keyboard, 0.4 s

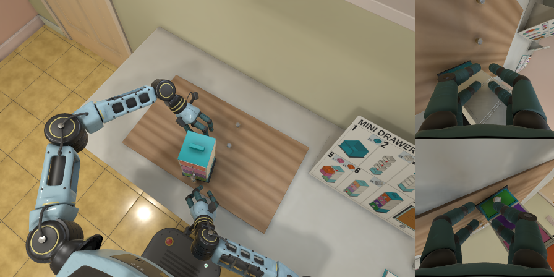R -25 947 155, -6 68 73, -76 -51 41, 29, tips 18 -23 131, 19 22 131, -19 20 131, -19 -19 131. L -12 877 364, 61 69 -39, 68 -71 -20, 12, tips 19 14 131, 19 -14 131, -19 -15 131, -19 15 131. Base. Camera 1855, 0 93 36, 100 0 0

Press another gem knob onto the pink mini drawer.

R> d40 f5 w14 k1 e10 j12 z7 index 0 -1 0 L> r2 s1
